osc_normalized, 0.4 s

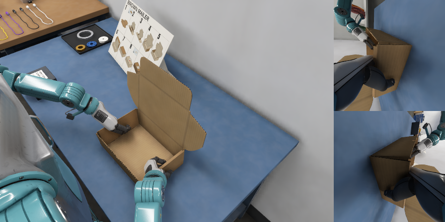R 406 -105 834, 72 -11 -69, 5 99 -10, 7, tips 14 44 123, 21 65 124, 4 68 124. L 400 168 838, 64 8 -76, -3 100 9, 12, tips 15 -44 122, 22 -72 124, 4 -71 123. Base. Camera 120 -423 1597, 45 51 -73, 76 -65 0

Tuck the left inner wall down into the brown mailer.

[0.000, 0.000, 0.000, 0.000, 0.000, 0.000, 1.00, 0.000, 0.000, 0.000, 0.000, 0.000, 0.000, 0.000, 0.000, 0.000, -0.002, 0.001, -0.062, 0.022, -0.146, -0.008, 1.00, -0.002, -0.008, 0.001, 0.000, 0.000, 0.000, 0.000, 0.014, 0.002, 0.000, 0.000, 0.000]
